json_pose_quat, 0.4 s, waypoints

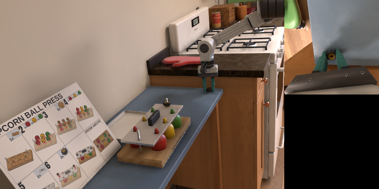R 621 -388 15, 0 0 -100, 100 9 0, 30. Base. Camera 388 1077 598, 36 -86 -36, -93 -33 -14
{"arm": {"position": [0.621, -0.388, 0.015], "rotation": [0.002, 0.674, 0.738, 0.000], "gripper": 0.030}, "base": [0.000, 0.000, 0.000]}

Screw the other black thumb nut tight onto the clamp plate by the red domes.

{"arm": {"position": [0.623, -0.377, 0.053], "rotation": [0.002, 0.660, 0.752, 0.000], "gripper": 0.000}}
